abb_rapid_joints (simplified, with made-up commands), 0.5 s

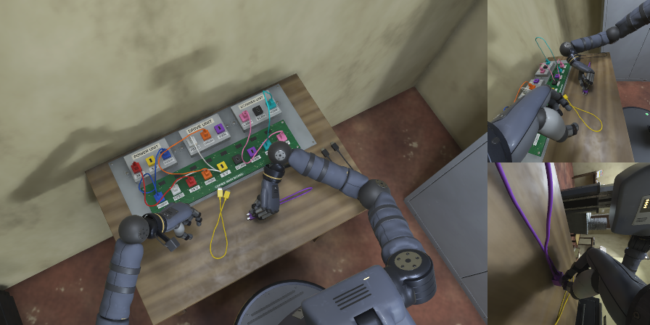R joints 47 24 -52 82 106 -96 -140, 446 -17 30, 4 69 -72, -100 9 4, 0, tips 14 38 124, 18 48 125, 6 44 68, -10 41 61, -21 40 55. L joints 63 58 -53 105 110 -77 -10, 456 180 181, -34 -19 -92, -50 86 1, 16, tips 15 -25 124, 15 -69 126, 6 -43 74, -10 -40 66, -22 -39 59. Torso joints 663. Base. Camera 152 223 1489, 30 -19 -94, -47 -88 3
T_ROB_R: MoveAbsJ [47.3,24.1,-52.0,82.4,106.3,-95.8,-139.9], v10, fine, tool0;
T_ROB_R: g_MoveTo 0.0;
T_ROB_R: Set_thumb [14.1,37.7,123.7];
T_ROB_R: Set_index [17.8,48.3,124.7];
T_ROB_R: Set_middle [6.0,43.5,68.4];
T_ROB_R: Set_ring [-9.6,41.1,61.1];
T_ROB_R: Set_little [-21.2,40.1,55.2];
T_ROB_L: MoveAbsJ [63.3,57.9,-52.9,105.1,109.8,-76.5,-9.9], v10, fine, tool0;
T_ROB_L: g_MoveTo 15.8;
T_ROB_L: Set_thumb [15.0,-25.2,124.5];
T_ROB_L: Set_index [15.2,-68.7,125.6];
T_ROB_L: Set_middle [6.1,-43.4,74.1];
T_ROB_L: Set_ring [-10.1,-40.2,65.7];
T_ROB_L: Set_little [-21.7,-39.2,59.3];
Set_torso [662.9];
Set_base [0.0,0.0,0.0];

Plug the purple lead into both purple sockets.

T_ROB_R: MoveAbsJ [46.9,24.1,-52.2,82.3,105.8,-95.6,-140.3], v20, fine, tool0;
T_ROB_R: g_MoveTo 30.9;
T_ROB_R: Set_thumb [13.9,14.6,123.8];
T_ROB_R: Set_index [15.5,81.4,126.3];
T_ROB_R: Set_middle [6.0,43.5,74.4];
T_ROB_R: Set_ring [-9.6,39.7,64.0];
T_ROB_R: Set_little [-21.4,38.8,59.2];
T_ROB_L: MoveAbsJ [63.3,57.8,-52.9,105.0,109.8,-76.6,-9.9], v10, fine, tool0;
T_ROB_L: g_MoveTo 15.5;
T_ROB_L: Set_thumb [14.8,-25.4,124.4];
T_ROB_L: Set_index [14.7,-68.5,125.4];
T_ROB_L: Set_middle [6.1,-43.1,74.1];
T_ROB_L: Set_ring [-10.1,-40.2,66.0];
T_ROB_L: Set_little [-21.2,-39.7,59.0];
